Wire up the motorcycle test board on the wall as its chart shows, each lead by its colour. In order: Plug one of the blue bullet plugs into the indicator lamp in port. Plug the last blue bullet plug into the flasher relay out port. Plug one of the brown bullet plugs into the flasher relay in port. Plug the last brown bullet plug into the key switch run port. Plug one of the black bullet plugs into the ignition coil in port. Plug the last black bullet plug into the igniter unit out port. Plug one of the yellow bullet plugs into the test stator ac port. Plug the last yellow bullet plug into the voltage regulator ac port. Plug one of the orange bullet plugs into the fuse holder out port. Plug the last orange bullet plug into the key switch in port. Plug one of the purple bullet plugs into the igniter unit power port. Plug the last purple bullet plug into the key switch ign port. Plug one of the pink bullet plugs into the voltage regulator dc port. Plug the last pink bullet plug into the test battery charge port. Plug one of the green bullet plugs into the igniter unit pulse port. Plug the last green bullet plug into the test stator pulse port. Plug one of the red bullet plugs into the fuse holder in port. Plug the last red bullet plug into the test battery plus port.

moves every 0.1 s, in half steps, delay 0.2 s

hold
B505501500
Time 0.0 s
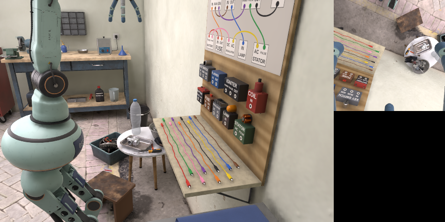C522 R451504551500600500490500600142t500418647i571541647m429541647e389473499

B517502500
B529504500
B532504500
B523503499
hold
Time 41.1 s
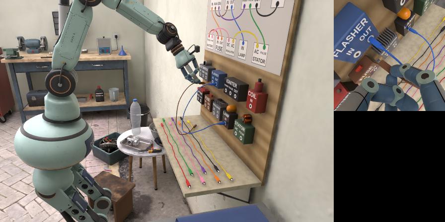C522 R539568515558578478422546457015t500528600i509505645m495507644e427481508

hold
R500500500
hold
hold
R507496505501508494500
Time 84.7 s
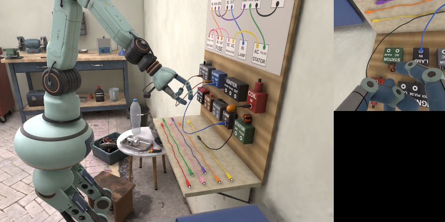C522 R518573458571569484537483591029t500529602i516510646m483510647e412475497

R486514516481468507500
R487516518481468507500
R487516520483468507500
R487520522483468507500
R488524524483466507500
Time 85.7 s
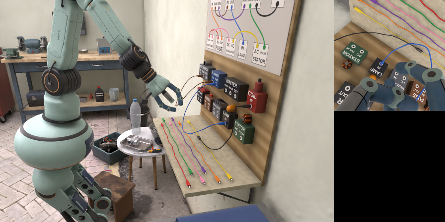C522 R511585472566575504477515596029t500529602i516510646m483510647e414476496

R487536536489464506500
R487536536491464505500
R489532534493466505500
R493520519494480503500
hold
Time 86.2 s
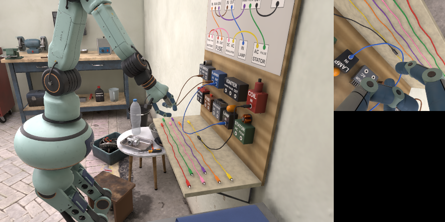C522 R507594482558580516446522581029t500529602i516510646m483510647e420478494

hold
hold
R496514515498484502500
R490530530495470505500
R489536536493464505500
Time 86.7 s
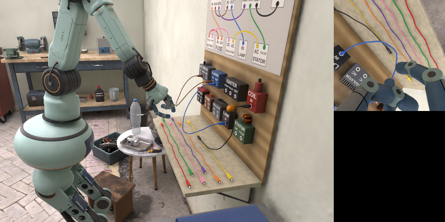C522 R506596484556581519440523577029t500529602i516510646m483510647e421478494

R489534536492464503500
R487534536494464503500
R487532536496462503500
R491532532496462501500
R492532529496464499500
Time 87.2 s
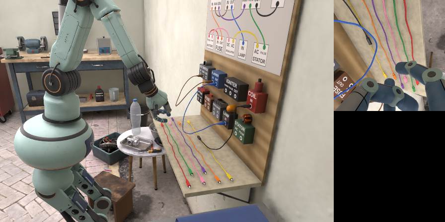C522 R503606494544584531417525550029t500529602i516510646m483510647e429482492

R494532525496464499500
R495530523496462499500
R498526516497464496500
R502524514497464494500
R503522510497464492500
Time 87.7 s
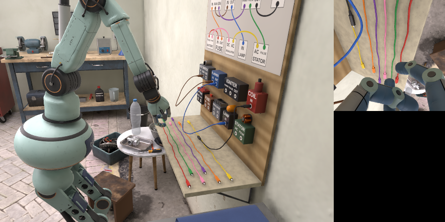C522 R501614501533585541406528517029t500529602i516510646m483510647e438487491

R505522505497464492500
R510520498497464490500
R511518494497464490500
R513514490496466488500
R518512485496466486500
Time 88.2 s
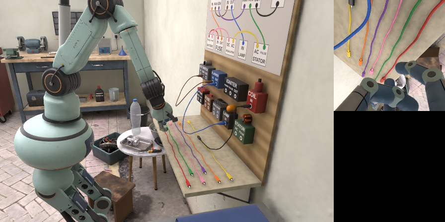C522 R503620502523585548408535484029t500529602i516510646m483510647e446493488

R521510481496466486500
R523508476496468484500
R524506474495468483500
R527506476495468483500
R533506475495468483500
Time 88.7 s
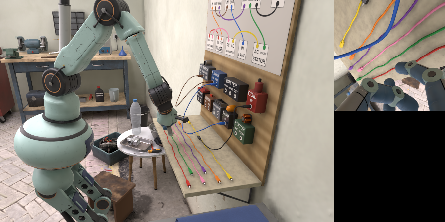C522 R508623497519584551423545455029t500529602i516510646m483510647e451498484

R537508478495466483500
R542508481493468483500
R550506484493470481500
R568506494493472481500
R581508502495474481500
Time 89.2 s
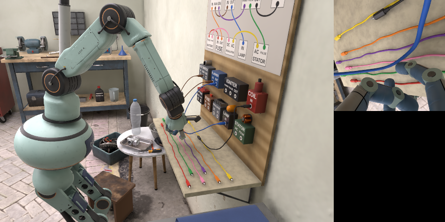C522 R519625491517584552449553432029t500529602i516510646m483510647e457505480

R580506510495482483500
R573504515496490484500
R557502514498494486500
R540502510498496490500
R521500505
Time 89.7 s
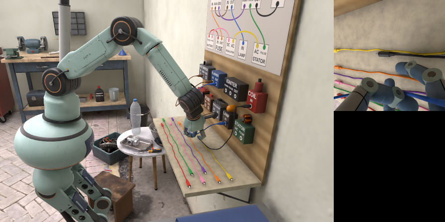C522 R539626493521583551469555423029t500529602i516510646m483510647e465515481

hold
R502500500
hold
R500500502
R502506510502498500500
R505512519502496500500
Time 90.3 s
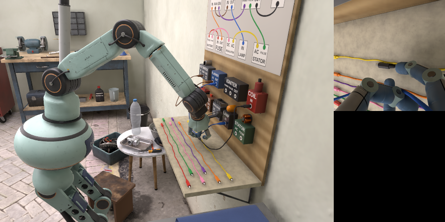C522 R542626494522583551470556422029t500529602i516510646m483510647e466516482

R507524521500496502500
R503530518501496504500
R488522514501498506500
R476510512501500506500
R481510507
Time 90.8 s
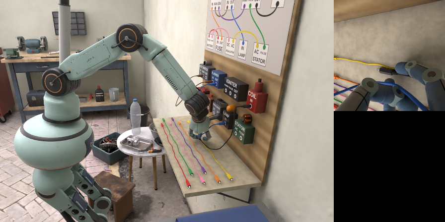C522 R542631498519583553472556422029t500529602i516510646m483510647e469520483

R494516503502500502500
hold
R498510502500498502500
Rm501502500
Rm501504501
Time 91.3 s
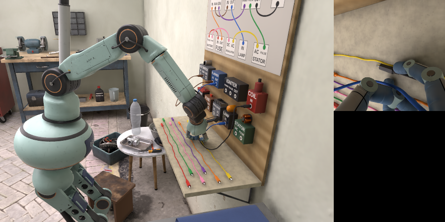C522 R540633499517583553470556423027t500529602i516506645m483508646e469520483

Rm501505501
Ri491498500m501504501
Ri486495495m509497501
Ri485495494m515493493
Ri486494492
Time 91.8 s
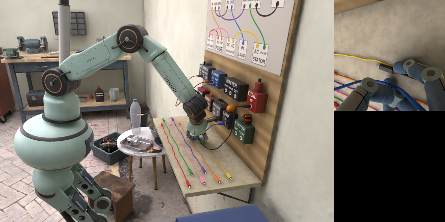C522 R539633499517583553471556422024t500529602i513504645m484508646e469521483

R502504502i484495490
Ri483497489m508499495
Rm507500497
hold
Rt500499498i487498491m509500496
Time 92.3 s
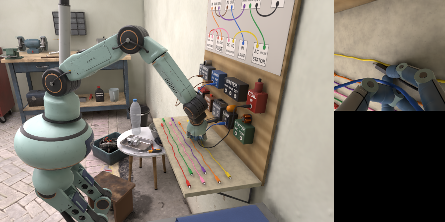C522 R539634500516583553471556422014t500529602i505500642m489502644e469521483

hold
hold
hold
hold
R494486499500502500500
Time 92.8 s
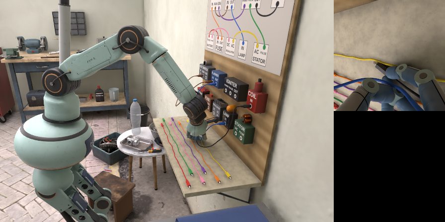C522 R539634500516583553471556422014t500528600i505500641m489502644e469521483

R481470497
R458464490501504504500
R439466485501506508500
R422466480502508512500
R415464477502510512500
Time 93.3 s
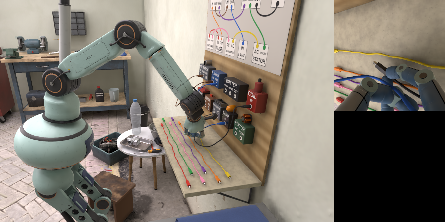C522 R533628498517583553468556423013t500527600i505500641m489502644e463512483

R425450473502514510500
R441430471499516506500
R465416469498516500500
R487408468498518498500
R509412466496522499500
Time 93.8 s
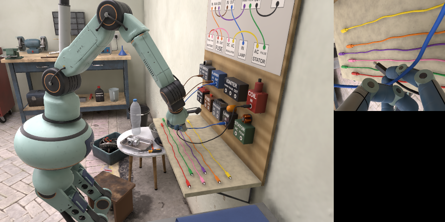C522 R514614491518584552455554429014t500528600i505500641m489503644e447495483

R526414462498528498500
R538426460500530500500
R544438459501532504500
R550446460503532506500
R553454462505532505500
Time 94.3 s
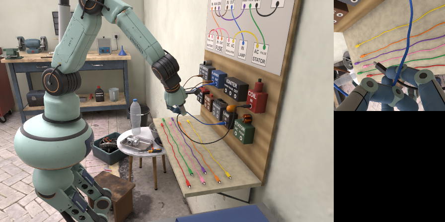C522 R520591481531584544439553441014t500527600i505500641m489502644e437487484

R555462463505532505500
R554462467505532505500
R556462469507532505500
R554466471507530505500
R557466473507530505500
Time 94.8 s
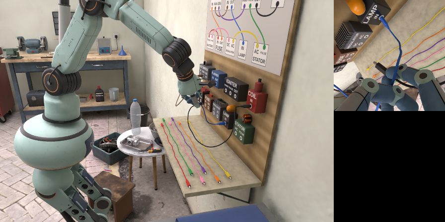C522 R535579471538584538422551465014t500528600i505500641m489503644e440490482

R555466475507530505500
R547470479507528503500
R538478484504524501500
R531482489504518501500
R521488493504512501500
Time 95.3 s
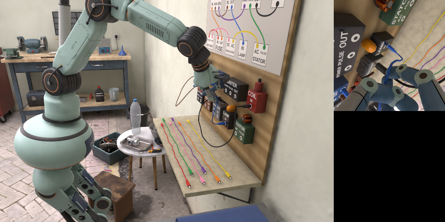C522 R549570464544584532413549490013t500527600i505500641m489503644e446495480

R512494496502506500500
hold
R500498500
hold
R502500500
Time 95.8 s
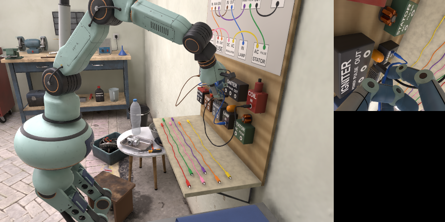C522 R553568462546584530412548498014t500528600i505500641m489503644e447496479

R506502501500502500500
R510504500500504500500
R514504502
R514502502500502500500
R514502502
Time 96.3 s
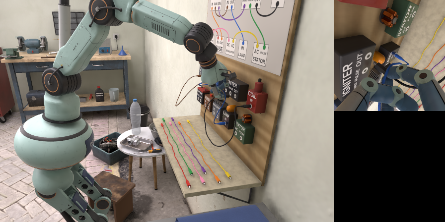C522 R555569462546584530412548500013t500527600i505500641m489503644e449497479

R512500502
R512498502
R512498502
R512498502
R512498502
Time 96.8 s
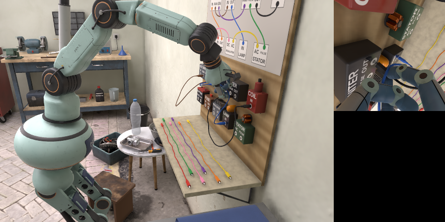C522 R558569463546584529412548500014t500528600i505501641m488503644e451499479

hold
hold
hold
Rt500501502i487491489m516493490
Rt500500499i486491489
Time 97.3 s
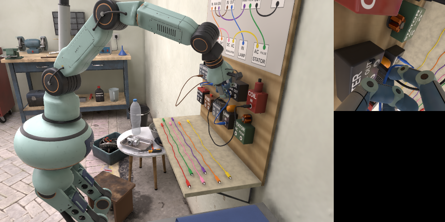C522 R559568463546584529412548500015t500527600i504504642m488505644e452500479

hold
Ri485493489
Rm515495491
Rt500500501
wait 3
R513500504
R519500505
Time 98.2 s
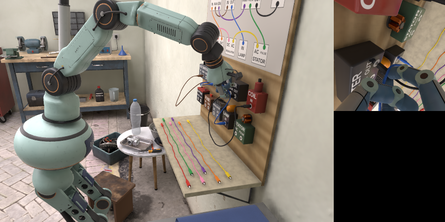C522 R559568463546584529412548500014t500528600i505502641m489504643e452500479

R521500507
R523500507
R523502507t500500499
R521500507
Rt500500501
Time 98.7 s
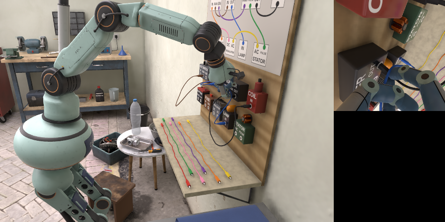C522 R561568463545584529412548500017t500528600i505505642m488508644e454503478

R515502506
R507504505
R501504504500502498500t500501501
R500502502
hold
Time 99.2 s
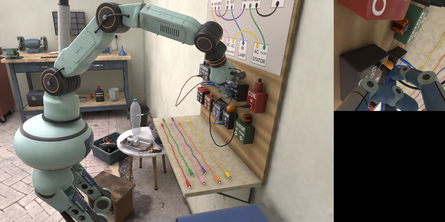C522 R561568463546584529412548500017t500528601i505505642m489508644e453502478

hold
hold
Rt500499498i509505501m492505499
Rt500499499i507504500m493504499
Rm493504499
Rt500500501i510506503m495502502
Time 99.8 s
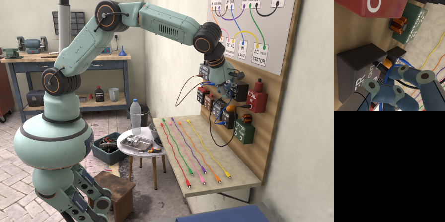C522 R561568463546584529412548500018t500528601i507505641m487507643e453502479

Ri506503504m500500503
Rt500500502i503501504m503499503
hold
Rt500500501m503499501
hold
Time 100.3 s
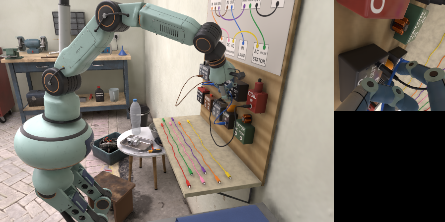C522 R561568464546584529412548501029t500528602i516510646m483510646e453502479

hold
R490500498500500502500
R477498495501502504500
R464496491501504506500
R456496491503504506500
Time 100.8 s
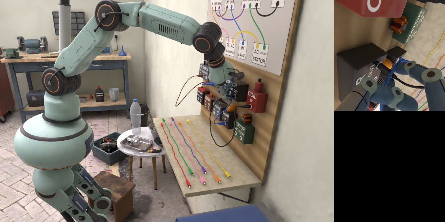C522 R559568463545584529412547501027t500528602i515509646m485509646e452500479

R452496493503504506500
R449498498501504508500
R448502502502504510500
R448502504503504510500
R454502505503504508500
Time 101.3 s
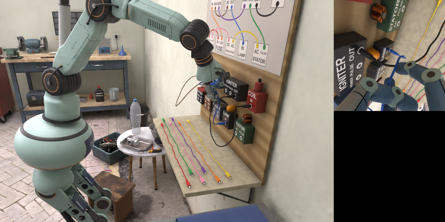C522 R546568462541586529409542506027t500528602i515509646m485509646e444493481

R462502506503502506500
R472502504
R480500503501500504500
R490500502
hold
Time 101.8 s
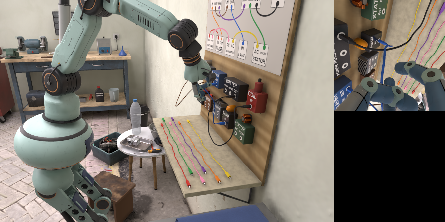C522 R536568463538587530408537509026t500528602i515509646m485509646e438488482

hold
R500500500
hold
R498500500
R489502496500502502500
R480504489501504504500
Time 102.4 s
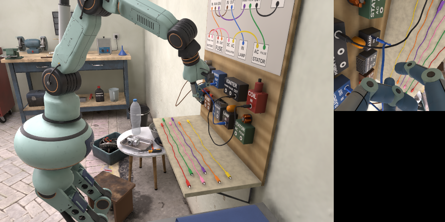C522 R536568463538588530407537509026t500528602i515509646m485509646e438488482

R469508484503506504500
R460510480503508506500
R463508481501508506500
R467508485501506506500
R474508488501504504500
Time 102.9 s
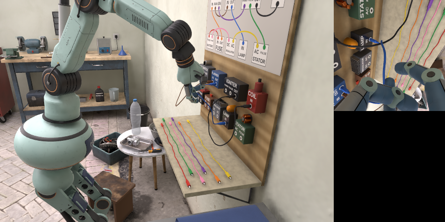C522 R528570460536589529407533514026t500528602i515509646m485509646e434486482

R482504491501504504500
R491502495
hold
hold
hold
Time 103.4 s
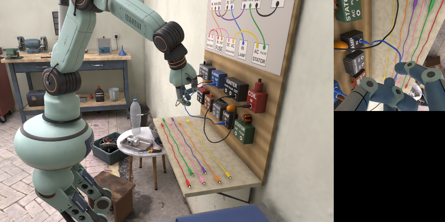C522 R523571457534589529406530518026t500528602i515509646m485509646e432485482

hold
hold
hold
hold
R495514491503506495500
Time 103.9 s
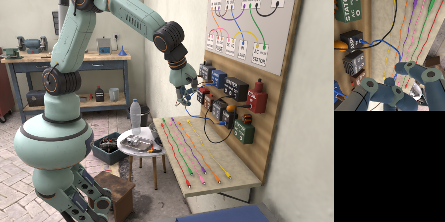C522 R523571457534589529406530518026t500528602i515509646m485509646e432485482

R487532482507512491500
R482548474508520487500
R481560469506526487500
R479570467502530488500
R481576467500534488500
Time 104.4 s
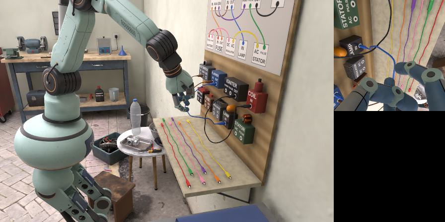C522 R521579453544585528411536529026t500528602i515509646m485509646e431485480

R483574470497532490500
R488574472491530495500
R494574475486528500500
R503572477484526502500
R511564482482522503500
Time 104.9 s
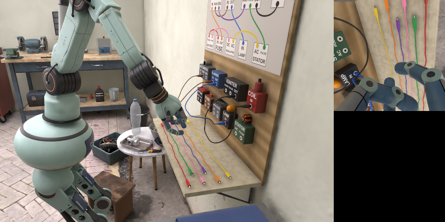C522 R517599444557582511426544551026t500528602i515509646m485509646e434488477

R516554483479520505500
R524546486477518508500
R530540487477518510500
R536534486479518511500
R542528485479518511500
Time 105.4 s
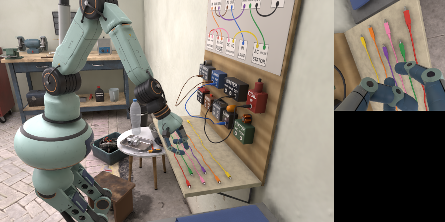C522 R520615438552584486435550557026t500528602i515509646m485509646e445494477

R550522486482518513500
R561520487484516513500
R580522494489514510500
R595520500493512505500
R592514508494506499500
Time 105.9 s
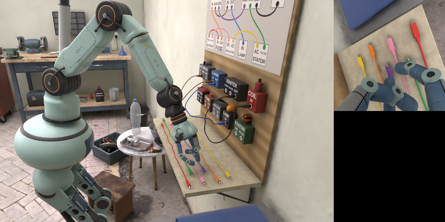C522 R533623434538585464438552559026t500528602i515509646m485509646e458506480

R583506514497498492500
R565502512498496490500
R546500509499496492500
R527500504
hold
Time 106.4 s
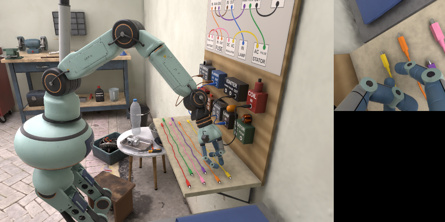C522 R554626436539584461440555558026t500528602i515509646m485509646e467518481

hold
hold
hold
Ri501500500m498501500
hold
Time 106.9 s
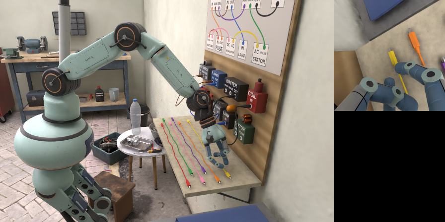C522 R556626436540583461440556558026t500528602i515509646m485509646e467518481

hold
hold
hold
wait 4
R503508493498498498500
R508516489
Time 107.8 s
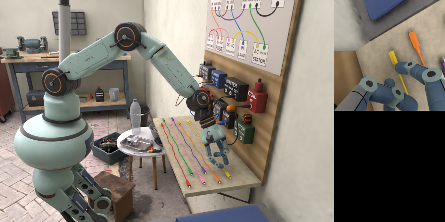C522 R556626436540583461441556558028t500528602i516509646m483510646e467518481

R508524489500498500500
R507526491500498500500
R503524495500498500500
R500520498500498502500
R500512500
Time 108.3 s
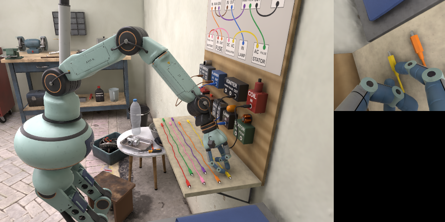C522 R558631434542582461440557556028t500528602i516509646m483510646e469523479

Ri501502501m500501501
Ri501504502m500503502
Ri502506503m500505503
Ri491499500m509499500
Ri484495493m516494493
hold
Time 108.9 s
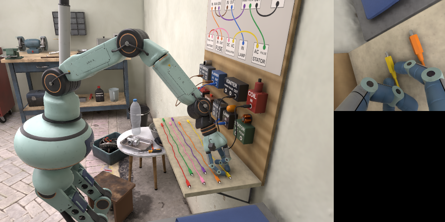C522 R558633434541583462439556556027t500528602i516508646m484508647e470524479

Ri493498496m507498496
Ri496500499m505502499
Ri496500499m506502498
hold
hold
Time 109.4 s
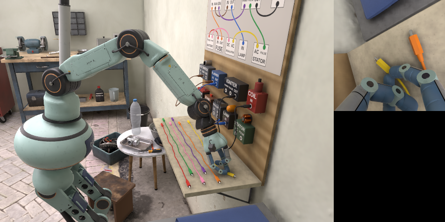C522 R558633434541583462439556556014t500528602i507505643m493504644e470524479

hold
hold
R491486497500502500500
R481472497
R461462494500502502500
R438464493501504506500
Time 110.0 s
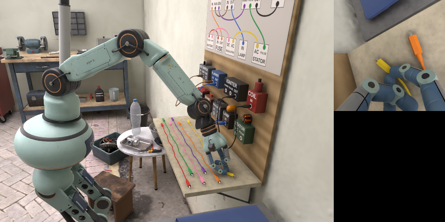C522 R557631434541583461439556556015t500528602i508505644m493505644e468521479

R420462492501504506500
R412462491501500506500
R411454489500494502500
R415448489501490496500
R425446489502486490500
